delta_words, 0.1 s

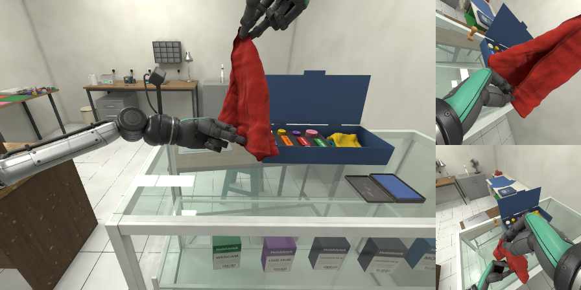R 59 -19 424, -43 79 43, 71 0 71, 0, tips 14 34 125, 24 47 125, 6 47 124, -10 43 56, -22 42 51. L 49 188 388, 92 18 -35, -31 -22 -93, 0, tips 15 -39 125, 24 -50 126, 6 -49 126, -10 -42 56, -22 -41 51. Base. Head 0 23. Camera 366, 0 46 89, 100 0 0

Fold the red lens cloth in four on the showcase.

R right 3 away 4 ccw 1t501513496i498495498m500496498r500500500l500500500 L left 9 up 1 away 3 tipleft 2t501483494i498509497m500507496r499498499l500500500 B500500500
